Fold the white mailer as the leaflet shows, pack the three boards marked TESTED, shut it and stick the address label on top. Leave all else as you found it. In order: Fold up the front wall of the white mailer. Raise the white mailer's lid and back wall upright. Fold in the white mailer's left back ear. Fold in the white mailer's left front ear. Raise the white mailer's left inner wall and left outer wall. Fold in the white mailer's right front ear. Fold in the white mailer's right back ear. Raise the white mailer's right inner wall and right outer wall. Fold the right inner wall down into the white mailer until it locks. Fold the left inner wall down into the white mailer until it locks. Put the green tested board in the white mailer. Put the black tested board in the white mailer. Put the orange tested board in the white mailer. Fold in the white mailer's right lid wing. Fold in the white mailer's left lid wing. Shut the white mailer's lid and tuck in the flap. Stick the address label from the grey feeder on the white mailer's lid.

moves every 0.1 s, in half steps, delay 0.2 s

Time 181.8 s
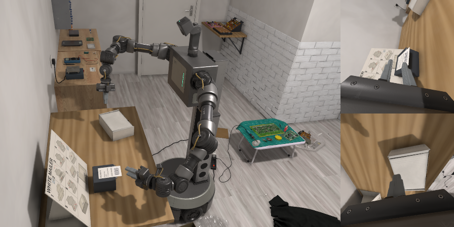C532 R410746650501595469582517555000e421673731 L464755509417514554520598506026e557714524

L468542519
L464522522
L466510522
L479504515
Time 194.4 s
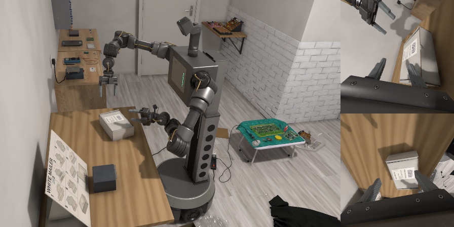C532 R412739662500595469582518554091e422668743 L453751629405514526517598511060e528743549

hold
hold
L511484463500500500507
L519468426500500500513
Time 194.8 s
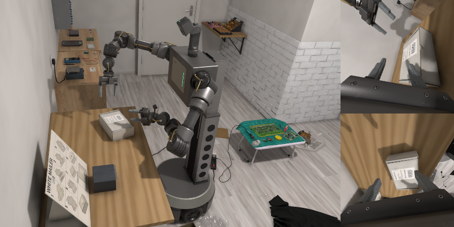C532 R412739662500595469582518554091e422668743 L453751629405514526517598511060e528743550

L523458405
L523458405500500500507e558398415
L523460407e562390424
L521462416
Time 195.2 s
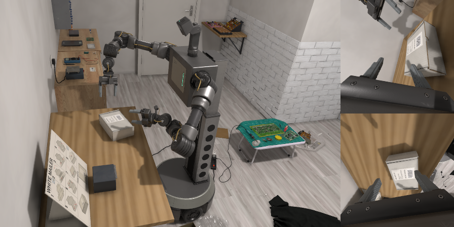C532 R412739662500595469582517554091e422668743 L456746617404514526517598511073e535733538

L514476446
L506490479
hold
hold
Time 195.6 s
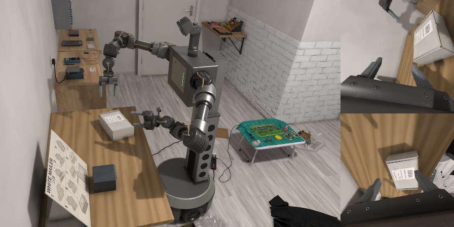C532 R412739662500595469582518554091e422668743 L460739601404514526517598511080e547714526

hold
hold
hold
hold
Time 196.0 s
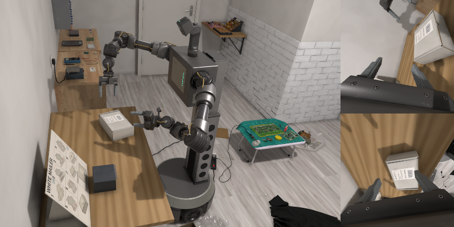C532 R412739662500595469582517554091e422668743 L460739600404514526517598511080e548713526

hold
hold
hold
hold
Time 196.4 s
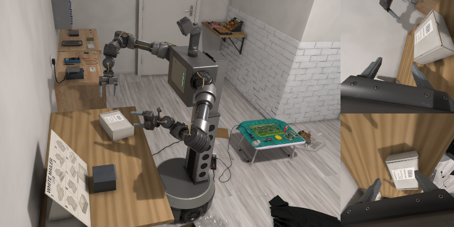C532 R412739662500595469582518554091e422668743 L460739600404514526517598511080e548713526

hold
hold
hold
hold
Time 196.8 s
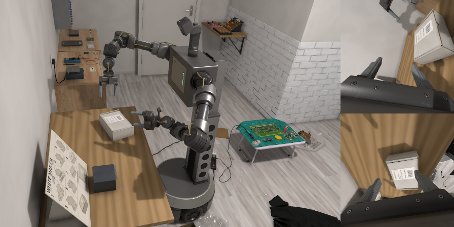C532 R412739662500595469582518554091e422668743 L460739600404514526517598511080e548713526

done
